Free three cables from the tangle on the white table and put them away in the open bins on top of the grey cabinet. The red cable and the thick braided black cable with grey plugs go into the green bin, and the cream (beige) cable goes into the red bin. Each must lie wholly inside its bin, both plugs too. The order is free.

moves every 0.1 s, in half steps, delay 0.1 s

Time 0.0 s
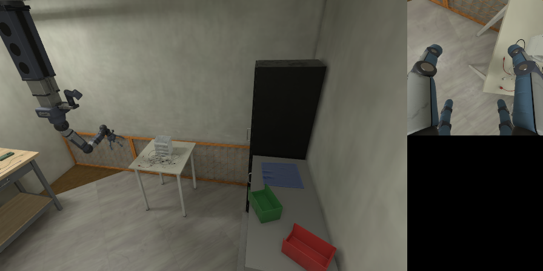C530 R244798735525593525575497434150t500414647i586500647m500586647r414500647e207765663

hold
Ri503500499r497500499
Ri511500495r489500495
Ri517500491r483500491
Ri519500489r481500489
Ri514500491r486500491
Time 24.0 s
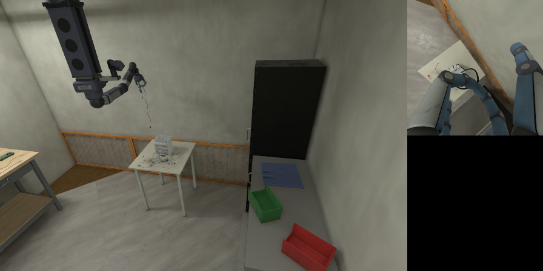C530 R328659795510593535599491494000t500494633i590500645m500507633r411500645e305639721

hold
hold
hold
hold
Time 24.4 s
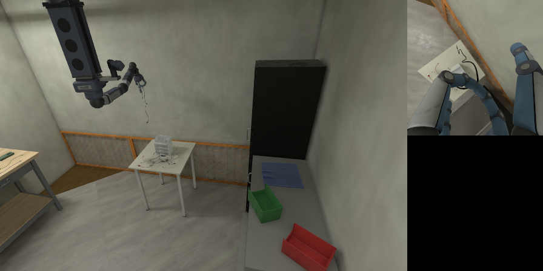C530 R328659795510593535599491494000t500494633i590500645m500507633r411500645e305639721

hold
hold
hold
hold
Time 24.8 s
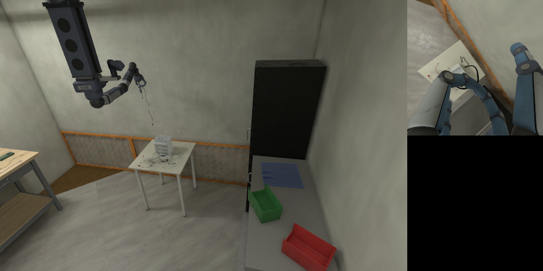C530 R328659795510593535599491494000t500494633i590500645m500507633r411500645e305639721

hold
hold
hold
hold
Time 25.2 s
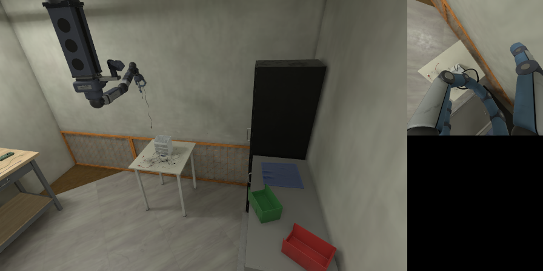C530 R328659795510593535599491494000t500494633i590500645m500507633r411500645e305639721

hold
hold
hold
hold
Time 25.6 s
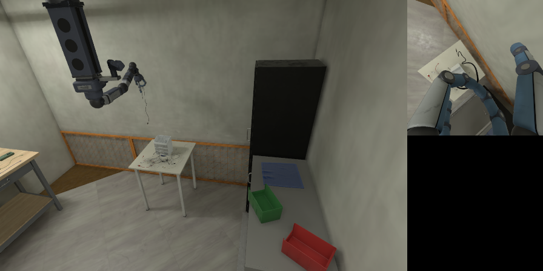C530 R328659795510593535599491494000t500494633i590500645m500507633r411500645e305639721

hold
hold
hold
hold
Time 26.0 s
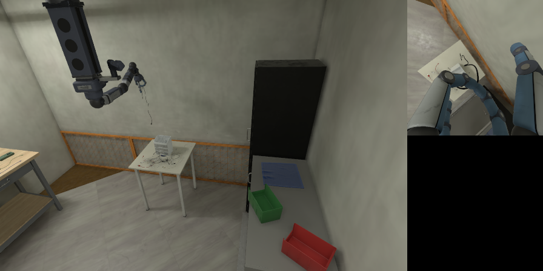C530 R328659795510593535599491494000t500494633i590500645m500507633r411500645e305639721

hold
hold
hold
hold
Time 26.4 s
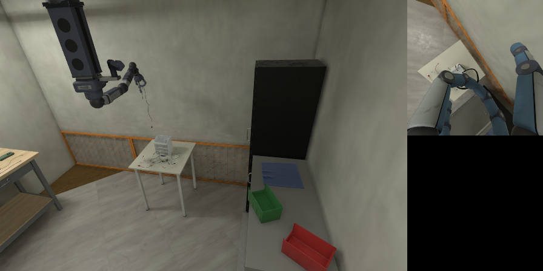C530 R328659795510593535599491494000t500494633i590500645m500507633r411500645e305639721

hold
hold
hold
hold
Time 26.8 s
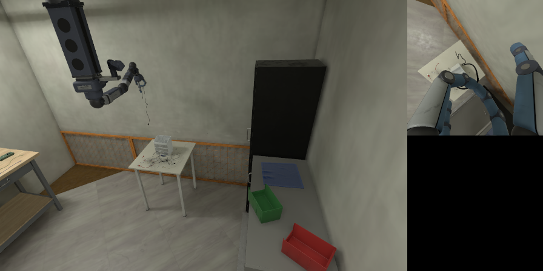C530 R328659795510593535599491494000t500494633i590500645m500507633r411500645e305639721

hold
hold
hold
hold
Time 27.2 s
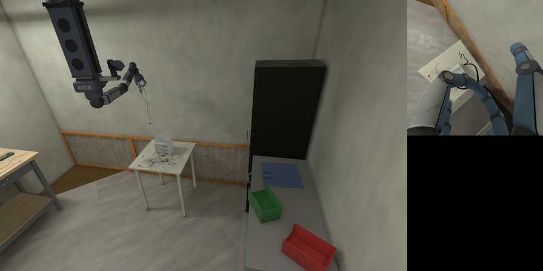C530 R328659795510593535599491494000t500494633i590500645m500507633r411500645e305639721

hold
hold
hold
hold
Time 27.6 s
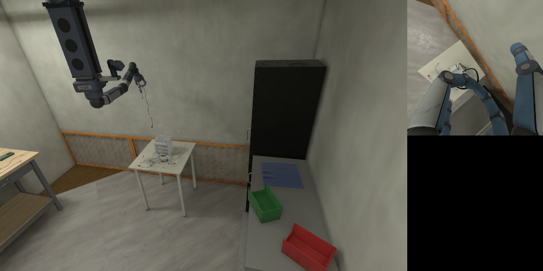C530 R328659795510593535599491494000t500494633i590500645m500507633r411500645e305639721

hold
hold
hold
hold
